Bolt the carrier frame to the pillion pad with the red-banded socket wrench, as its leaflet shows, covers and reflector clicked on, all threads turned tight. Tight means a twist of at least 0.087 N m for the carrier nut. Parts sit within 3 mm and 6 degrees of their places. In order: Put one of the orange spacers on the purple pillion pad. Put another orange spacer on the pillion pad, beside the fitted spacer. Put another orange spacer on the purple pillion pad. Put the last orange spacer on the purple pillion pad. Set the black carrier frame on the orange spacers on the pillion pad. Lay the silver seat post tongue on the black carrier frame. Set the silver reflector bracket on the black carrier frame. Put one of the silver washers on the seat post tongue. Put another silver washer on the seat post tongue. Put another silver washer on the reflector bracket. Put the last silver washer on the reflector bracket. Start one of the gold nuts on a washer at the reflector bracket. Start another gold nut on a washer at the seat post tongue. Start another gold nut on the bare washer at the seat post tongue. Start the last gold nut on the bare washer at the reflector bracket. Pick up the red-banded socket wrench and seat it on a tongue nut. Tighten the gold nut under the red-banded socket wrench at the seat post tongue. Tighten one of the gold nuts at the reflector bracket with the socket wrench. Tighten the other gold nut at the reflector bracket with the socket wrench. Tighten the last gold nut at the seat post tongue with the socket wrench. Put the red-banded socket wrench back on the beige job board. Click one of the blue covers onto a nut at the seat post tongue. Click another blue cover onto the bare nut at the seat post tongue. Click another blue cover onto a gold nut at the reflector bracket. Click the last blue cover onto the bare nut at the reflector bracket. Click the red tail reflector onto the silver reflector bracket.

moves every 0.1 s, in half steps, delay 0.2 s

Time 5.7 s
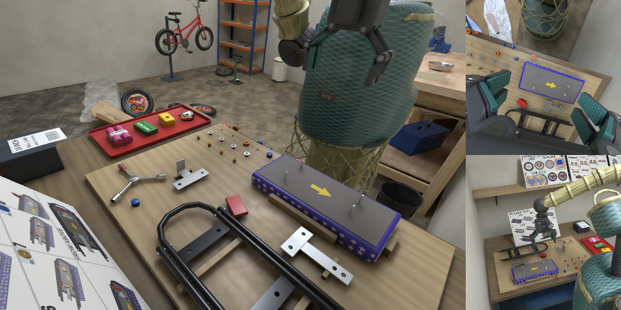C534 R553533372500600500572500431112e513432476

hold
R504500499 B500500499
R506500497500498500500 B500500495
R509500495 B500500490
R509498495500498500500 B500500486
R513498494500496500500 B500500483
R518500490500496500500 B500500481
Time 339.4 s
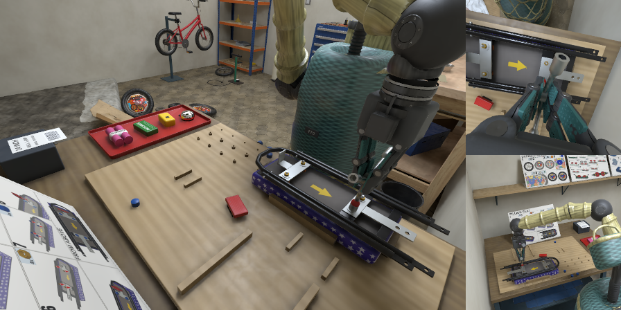C534 R562566334501600500553500415011e534480447

R498500500500588500500e506498501
R500500500500580500500e492502499
R502500500500570500500e494500501
R500498500500544500500e498500500
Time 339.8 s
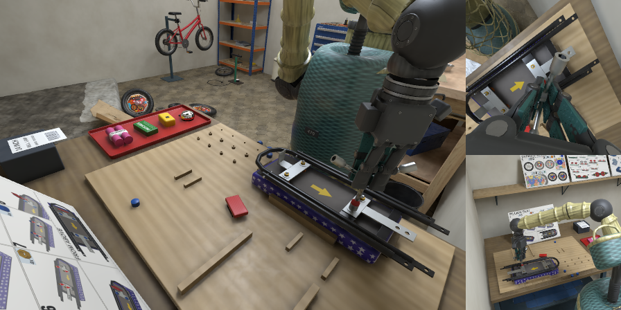C534 R562566334501600500488500401011e542477448

R502498500500516500500
hold
hold
hold
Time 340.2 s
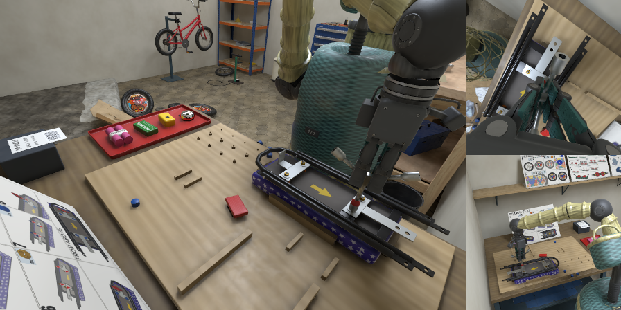C534 R562566334500600500448500415011e541477447

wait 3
R502498500500500500540
R502498500500500500540
R502498500500500500540
R500500500500500500531
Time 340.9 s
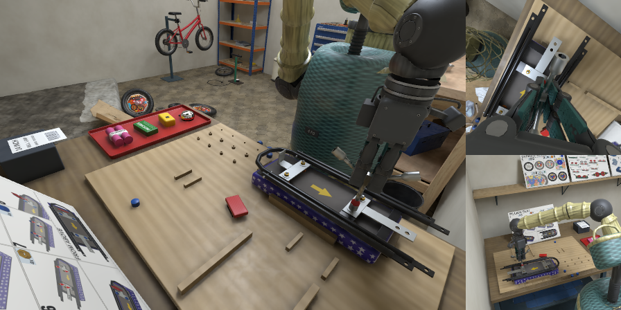C534 R562566334500600500448500415011e541477447

hold
hold
R500490502500496500500
R500468502500486500500
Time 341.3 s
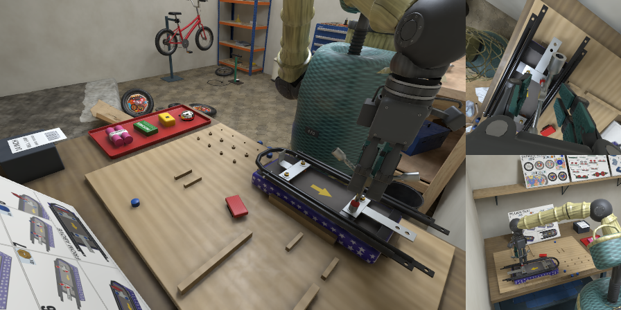C534 R562566334500600500448500415054e541477447

R500452502500466500500
R500450500500438500500e455512504
R500458500500418500500e440522498
R498472500500408498500e440526494
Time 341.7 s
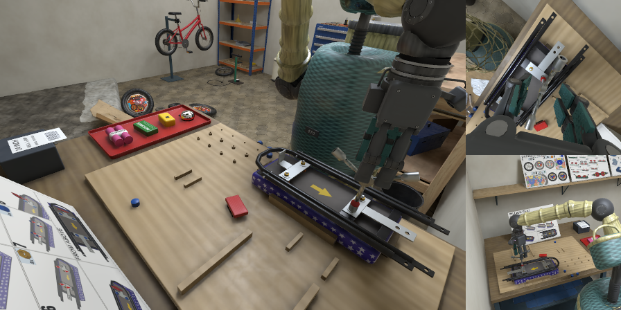C534 R562558334500600500465500406054e540476449

R500484500500404500500e445530488
R500492500500404500500e445534486
R500500500500404500500e448538485
R500502500500404500500
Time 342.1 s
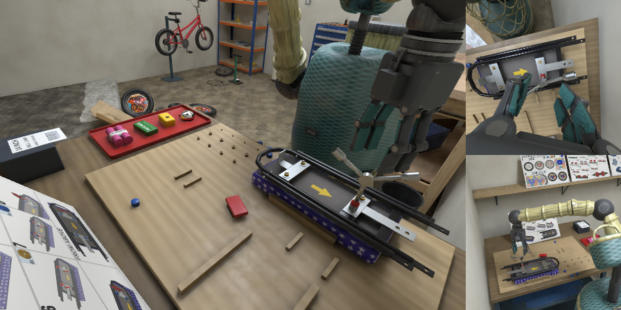C534 R562553334500600499535499406054e527482448

R500502500500404500500e454540481
R502500500500404500500
R500502502500402500500e460540482
R500500502500402500500
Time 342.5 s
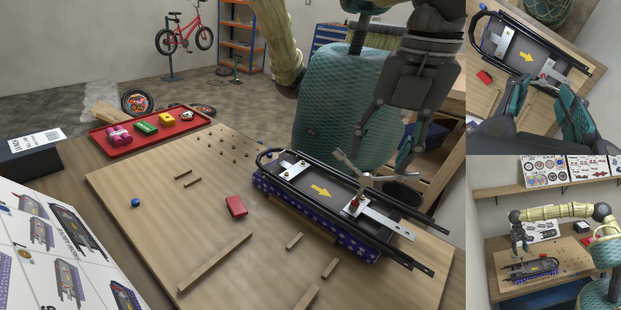C534 R562552334500600499585500447054e516490444

R500502500500406500500e467542479
R500506498500412500500
R500522498500432500500e474536482
R500542500500468500500e480530487
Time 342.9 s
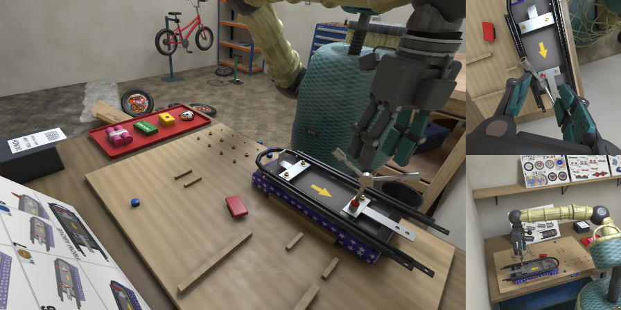C534 R562553334500600500596500527054e508499441

R502554500e485522492
R502552502e489516494
R500538502e493512495
R498520500
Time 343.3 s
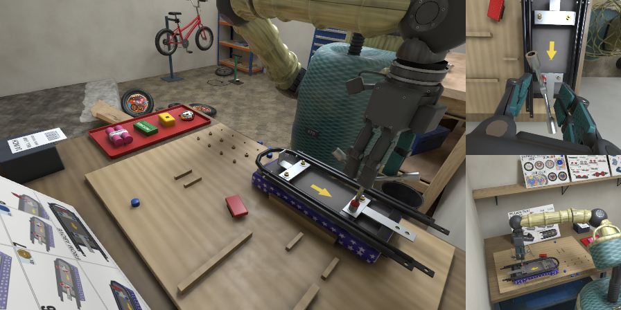C534 R562562334500600500588500548054e503506438

R500504500500500500500
hold
hold
R500500500500526500460
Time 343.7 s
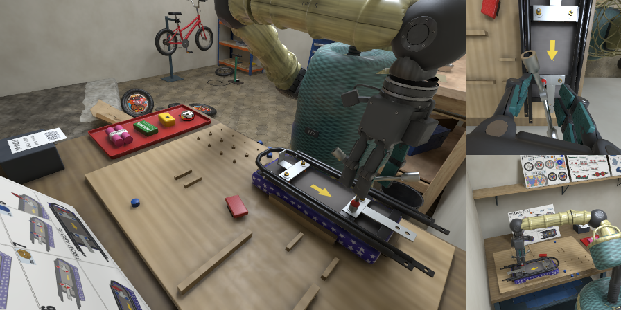C534 R562566334500600500588500548054e502507437

R500500500500556500460e515476508
R502498500500578500460
R500498500500590500490e531460512
R500498500500582500496
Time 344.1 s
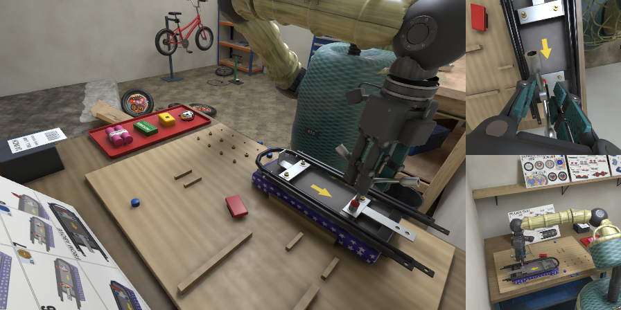C534 R562566334500600500598500521020e503505438

R500498500500568500500e527472510
R502498500500558500500
R502498500500552500500
R502498500500532500500
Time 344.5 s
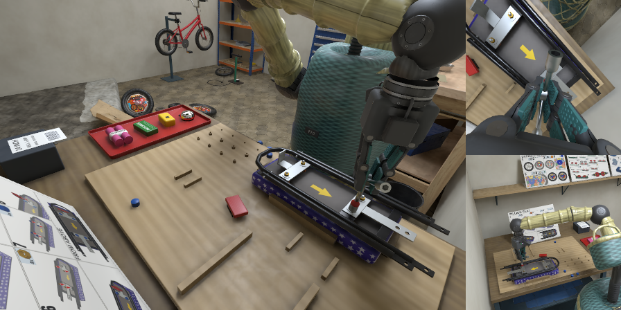C534 R562566334500600500593500463012e510497441

hold
hold
R500498500500492500500e493508495
R500498500500486500522e489512494
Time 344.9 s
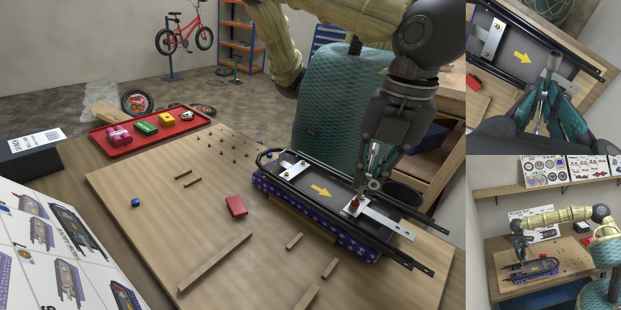C534 R562566334500600500585500447012e513493443

R500498500500490500500
hold
R502500500
R500498500
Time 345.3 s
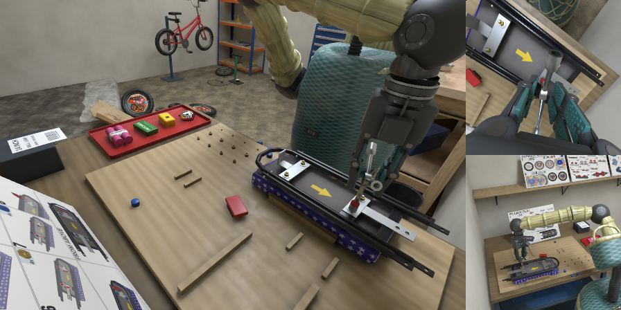C534 R562566334500600500588500453035e512495442

R500484500
R498468502
R489454505
R477452509e490490517
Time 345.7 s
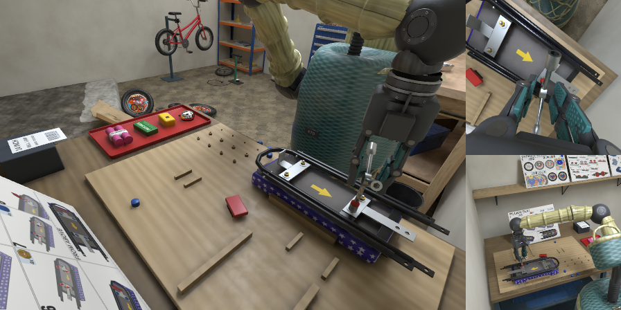C534 R562563334500600500588500453034e512494442

R461468517503508494500
R453490522504516488500
R461498519506528485500
R474500515507538479500
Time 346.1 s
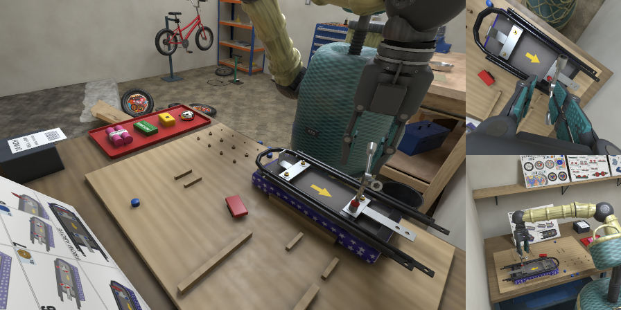C534 R556555337503600501586498449034e510492446

R481504509507540477500e459518517
R481510509509540477500e459520517
R485516508509542477500e461518517
R491520505507540477492
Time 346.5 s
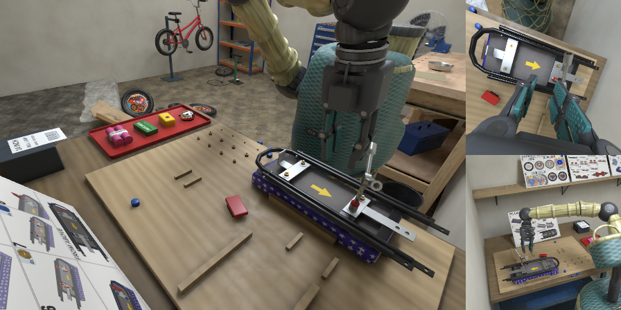C534 R551556340517599503571490430034e502494451

R494524503507540477500
R496524501507542477500
R498524500507540477500
R500524500508540475500e463522521
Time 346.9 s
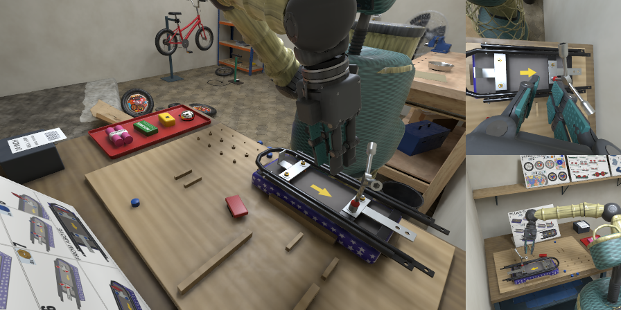C534 R548560341535594500543485411026e494498455

R498524500508542475500e462522523
R498526500507542477500e466516524
R502524498507540477500
R505524497507540477500
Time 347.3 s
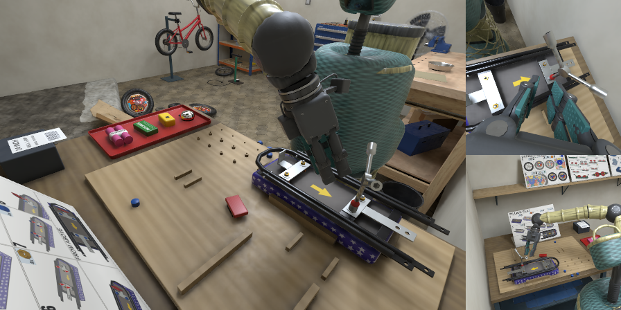C534 R547567341552585491505486401026e486502460

R505524497507540477500
R509522495507540477500
R515518492507534481500
R519516491504526486500e494506503
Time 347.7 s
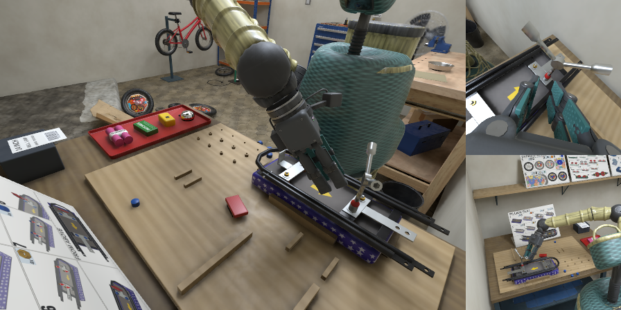C534 R549572340562575478472494404026e481504465

R519512491501514492500
R517508492
hold
R504500499
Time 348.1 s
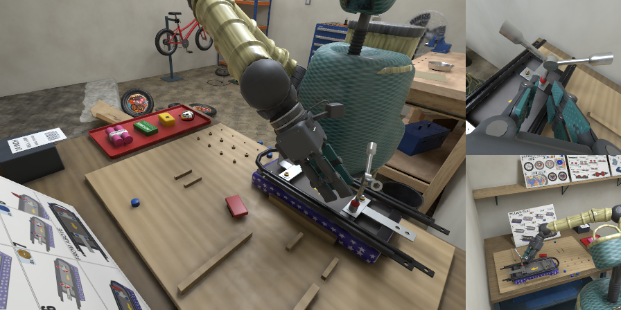C534 R553575338564570469457500410026e479505466

R500500500
hold
hold
hold
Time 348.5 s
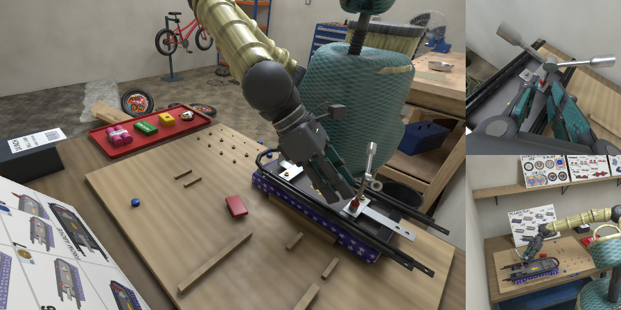C534 R553575338564570469457500410026e480505465

R510500497500496500492
R521502495500494500500
R521502493500494500500
R513500496500494500500
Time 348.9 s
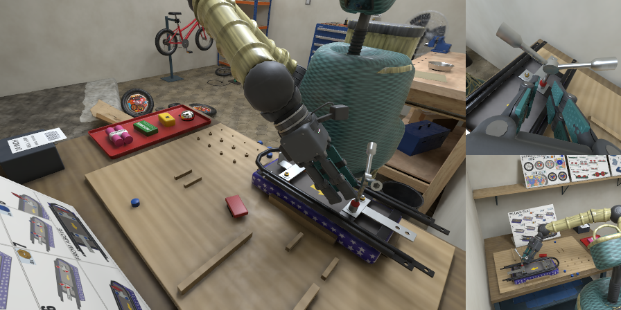C534 R555576337565570471459500409020e480505465

hold
hold
R502500500500500500482
hold
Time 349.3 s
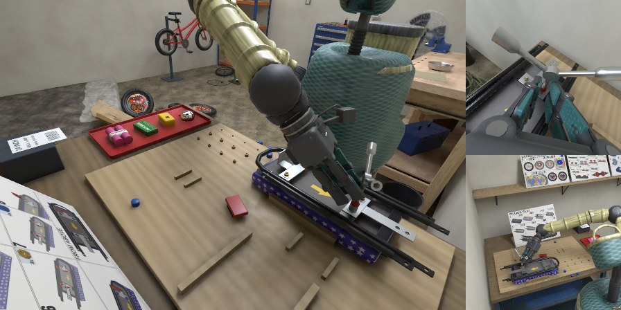C534 R557576337566570473462500408018e481506462

hold
R502500500
hold
hold
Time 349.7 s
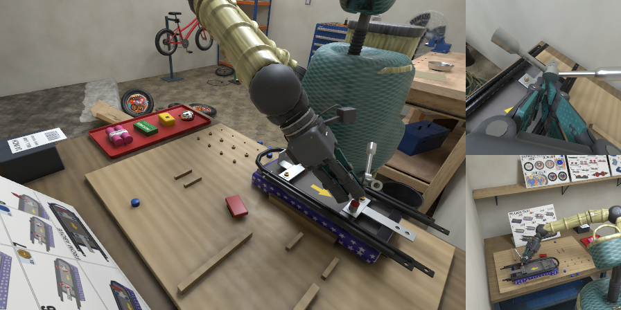C534 R557576337566570473462500408007e481506462

R496486501
R490472503
R473464508
R454464512502500502500
R433468517505502507500e491488533
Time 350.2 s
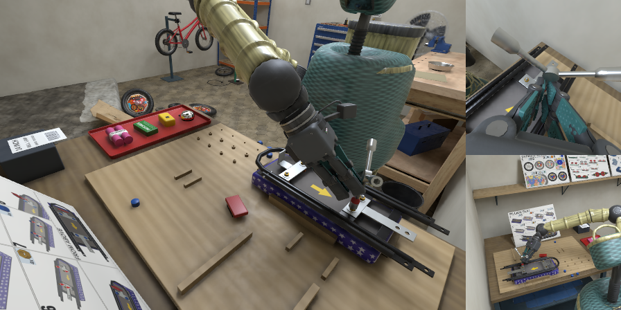C534 R556573337566570473462500408007e481505463

R420476521508504513500
R410490526515506522500
R403500527522506531500
R401504527525508538500e550450503
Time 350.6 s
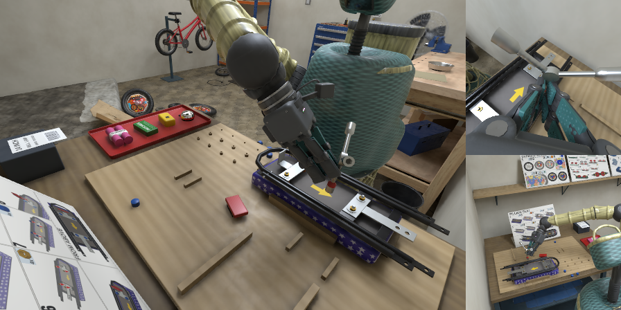C534 R545567340563573474461501408007e480501470

R399506526525508538500
R397508528525508538500
R399508526525508538500
R401506527525508538500e547472480
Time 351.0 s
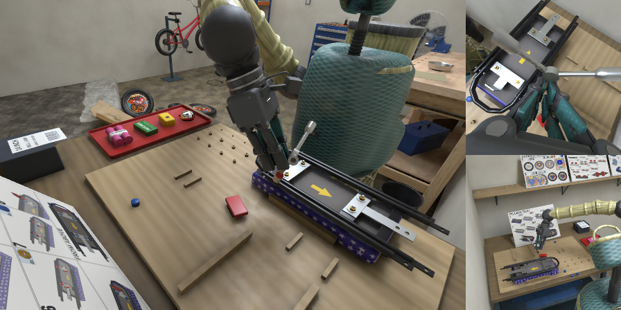C534 R521567347540591486454506411007e489492472

R399506528525508538500e542478476
R397506528525510538500e545482470
R397506526525508538500e543488466
R399506526525508538500e542494461
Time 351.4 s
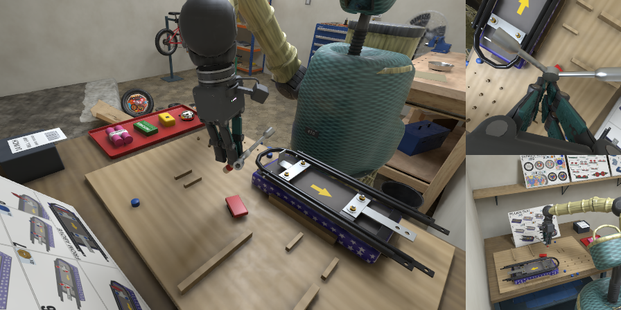C534 R498569353514599502447509416007e499485468

R399506528525508538500e540498459
R399506528525508538500e536504457
R401508527525508538500e531510454
R406520525525508538500e527516449
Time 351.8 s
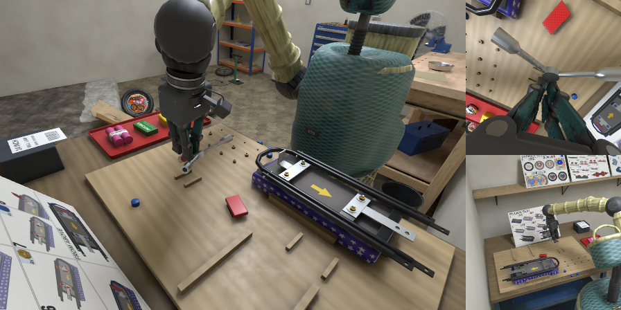C534 R475571359488597520439509421007e507484461

R414532522523506536500e526524445
R429544518522506531500e522530444
R443548514518506529500e518532446
R454546512515504526500e515530452
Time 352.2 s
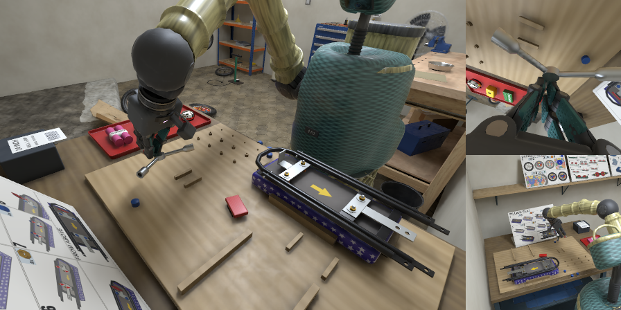C534 R454575365465585538432505426007e512488450

R462542509513502520500e508530459
R469536508509502511500e498526473
R475530507e489518488
R481520505
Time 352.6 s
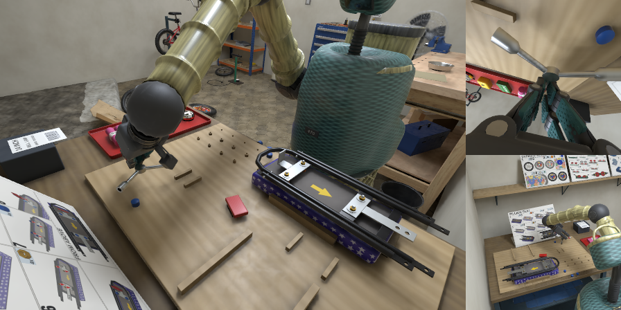C534 R444584368453574549429502430007e514495440

R487514504
hold
hold
hold
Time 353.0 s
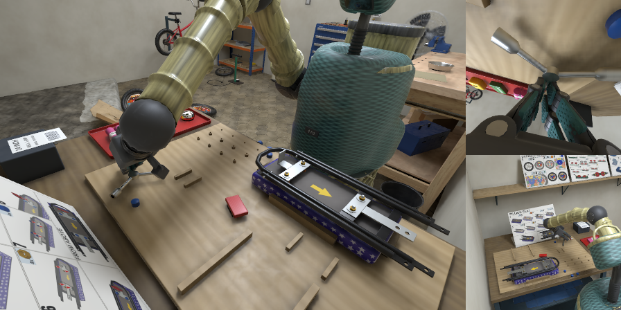C534 R439590369451571551429501430007e512498438

hold
R500506500
R500512500
R500514500
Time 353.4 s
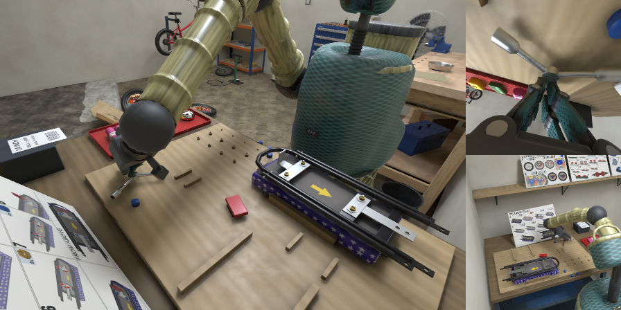C534 R438591369451571551429501430007e512498438

R500512500
hold
hold
hold
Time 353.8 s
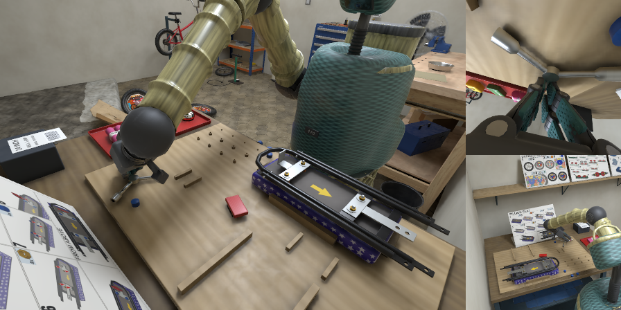C534 R438594369451571551429501430007e512499437

hold
R500498500500500500513
hold
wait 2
R502498498
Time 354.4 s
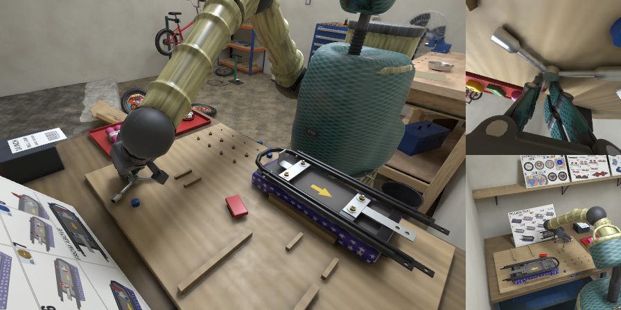C534 R438594369451571551429501430020e512499437

R503482496
R503468494500496498509
R508468487500478488500e492480529
R509478479501458476500e475476547
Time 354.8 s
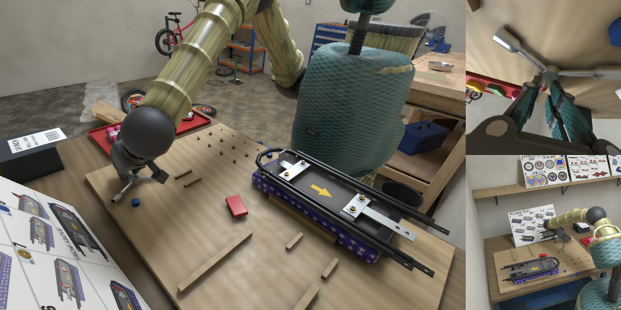C534 R438593369451571551429502430020e512499437

R509486477500446470500e466476554
R512492473500444470500e460482555
R516496472500444470500e452492554
R514500472500444468500e446502551
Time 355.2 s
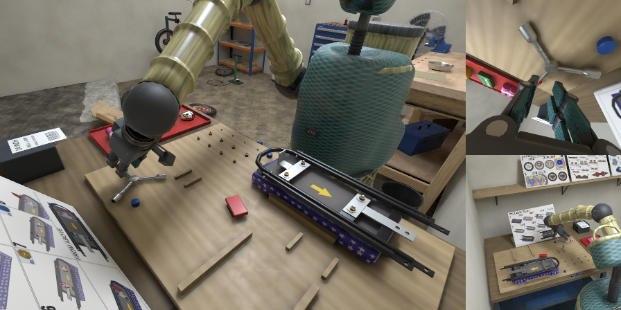C534 R440587366450577541446510416029e508494446

R514502472500444468500e443510547
R514502472500444468500e440518542
R514502472500444468500e438528538
R514504474500444468500e437538532
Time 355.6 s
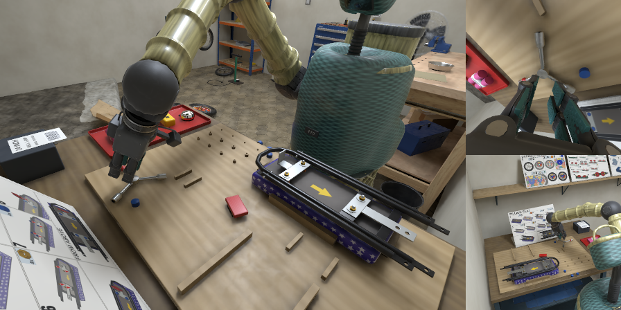C534 R443586359457588520490518402029e497494457

R516504474500444468500e440544524
R516506472500444468500e443550514
R516508472500444468500e447558505
R516510474500448470500e454560496
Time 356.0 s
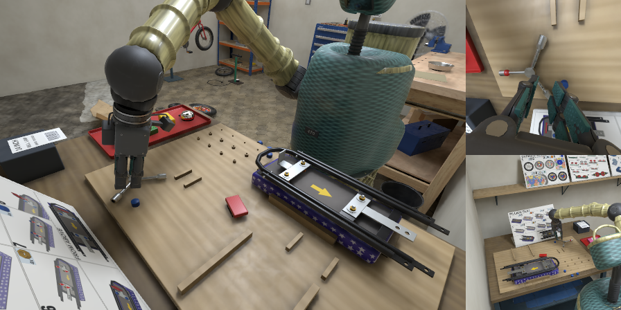C534 R447586352476597505542514410029e484501463

R513510478499460476500
R510508483500474486500
R507504491501488494500
hold
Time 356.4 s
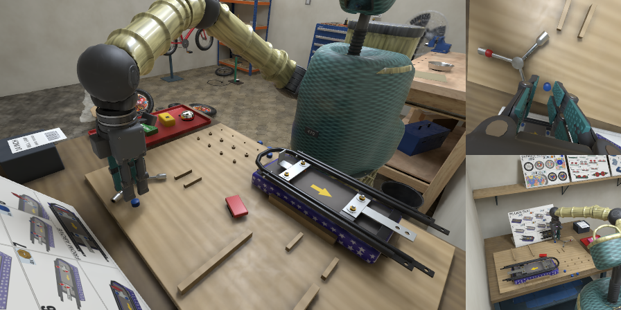C534 R450588346497600500574502433029e475513463

hold
hold
R500510500
R500522500
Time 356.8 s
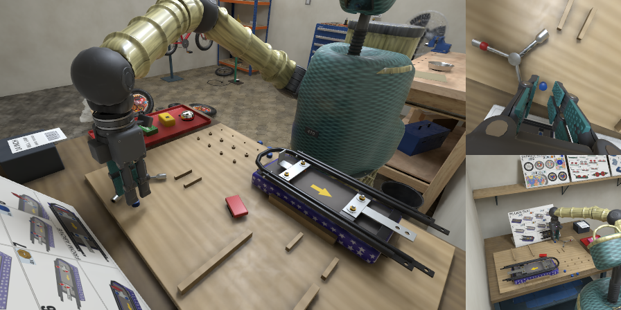C534 R451589345500600500577500437029e474515462

R498524500
R500520500
R502516500
R500512500
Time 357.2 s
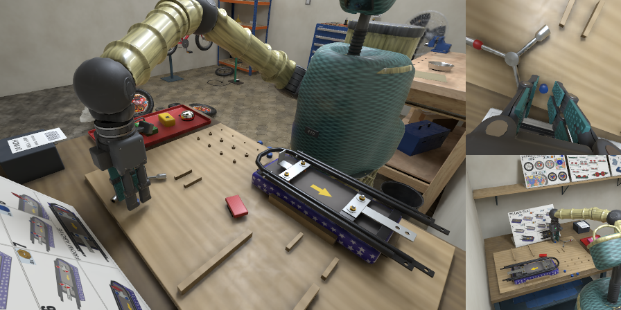C534 R451593345500600500577500437029e474516461

hold
hold
R502498500500500500481
R502500500
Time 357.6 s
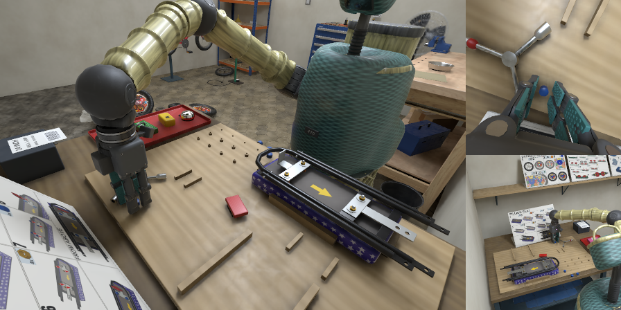C534 R451595345500600500577500437029e473517461

hold
hold
hold
R500500498500500500496
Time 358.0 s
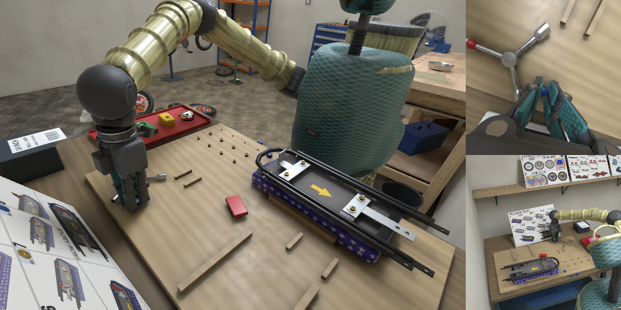C534 R451595345500600500577500437013e473517461

hold
R500500500
hold
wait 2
R500502500
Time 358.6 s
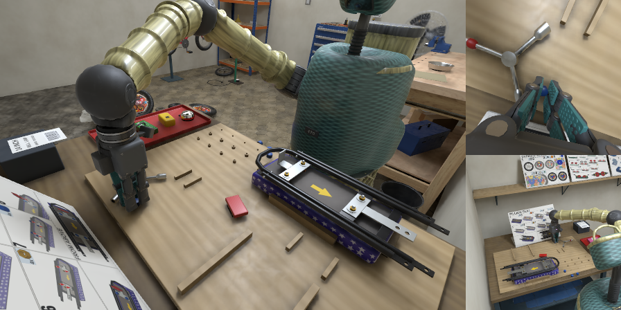C534 R451595345500600500577500437013e473517461

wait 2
R502484500e497498504
R508466499
R529456498
R553458497
R573466496500502500500
